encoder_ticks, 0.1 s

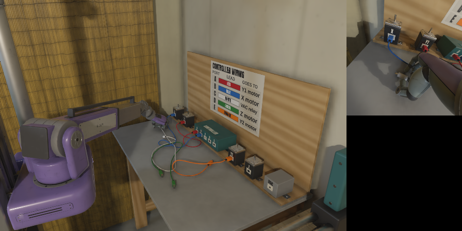R joints -56 76 248 -35 -49 89, 571 651 3, 6 34 -94, 99 -17 0, 8, tips 17 29 104, 18 67 105, 7 37 87, -9 31 79, -18 32 70. Torso joints 709. Base. Camera 195 -793 716, 28 88 -39, 95 -32 -4
1413,2917,248,1648,1496,3065,8,17,29,104,18,67,105,7,37,87,-9,31,79,-18,32,70,709,0,0,2048

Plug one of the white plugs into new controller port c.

1413,2910,250,1644,1502,3071,8,17,29,104,18,67,105,7,37,87,-9,31,78,-18,32,71,709,0,0,2048
